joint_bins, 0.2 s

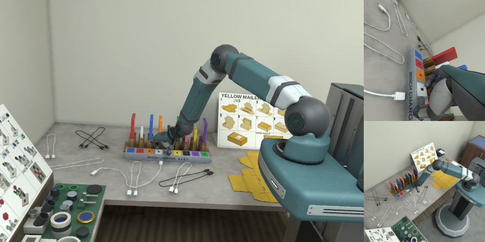R joints 56 68 89 -25 -24, 426 -533 43, -8 -31 -95, 79 -59 13, 17, tips 17 24 106, 17 70 108, 6 43 74. Torso joints 767. Base. Camera 466 742 707, -9 -93 -37, -99 6 10

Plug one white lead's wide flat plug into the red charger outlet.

128 128 129 127 127 46 128 128 128 128 128 128 128 128 128 128 128 128 128
